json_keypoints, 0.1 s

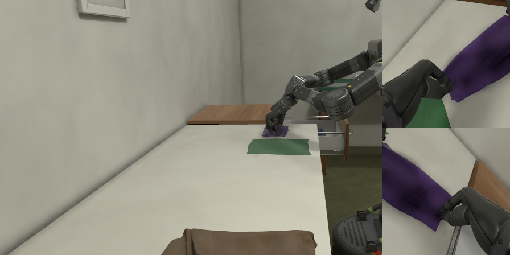R 520 -94 800, -5 0 -100, 100 8 -5, 0, tips 15 40 125, 24 51 126, 7 51 126, -10 43 56, -22 42 51. L 525 121 801, -4 0 -100, -99 12 4, 0, tips 15 -39 125, 24 -49 125, 6 -49 125, -10 -43 56, -22 -42 51. Base. Camera 389 1890 1227, 29 -93 -21, -96 -28 -7
{"right": {"points": [525.8, -93.7, 920.0, 510.0, -94.4, 800.6, 529.9, -92.8, 799.7], "thumb": [14.9, 40.3, 125.0], "index": [24.2, 50.7, 125.8], "middle": [6.6, 51.2, 125.8], "ring": [-10.0, 43.2, 55.9], "little": [-22.0, 42.2, 50.8]}, "left": {"points": [529.6, 120.1, 920.6, 514.6, 121.7, 801.2, 534.5, 119.3, 800.3], "thumb": [14.5, -39.4, 125.0], "index": [23.6, -49.0, 125.3], "middle": [5.7, -49.4, 125.2], "ring": [-10.1, -43.3, 55.9], "little": [-21.8, -41.6, 51.1]}, "base": [0.0, 0.0, 0.000]}

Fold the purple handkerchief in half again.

{"right": {"points": [520.7, -94.6, 919.0, 510.1, -94.7, 799.1, 530.0, -93.0, 799.0], "thumb": [16.2, 55.3, 119.7], "index": [21.8, 43.1, 123.0], "middle": [5.8, 44.6, 122.5], "ring": [-10.1, 43.5, 55.8], "little": [-21.6, 42.2, 50.8]}, "left": {"points": [524.7, 120.7, 918.8, 514.4, 121.5, 798.8, 534.2, 119.1, 798.8], "thumb": [16.0, -53.9, 120.1], "index": [21.7, -42.9, 123.1], "middle": [5.5, -44.7, 123.0], "ring": [-10.2, -43.6, 55.6], "little": [-21.4, -41.3, 51.4]}, "base": [0.1, -0.2, 0.000]}
